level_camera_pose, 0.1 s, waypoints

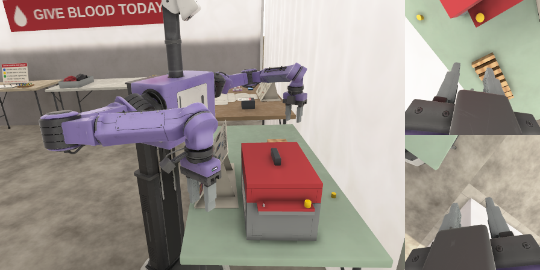R -21 406 591, 0 100 0, 71 -1 -70, 45. L 404 408 1220, 0 100 0, -72 0 69, 42. Base. Camera 724, -2 36 93, 100 5 0
R495602398500600500571499430045 L601602555500600500428500569042 B500500500

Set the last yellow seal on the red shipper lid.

R495602398501600501571500430045 L608614548499600497415501552042 B500500499
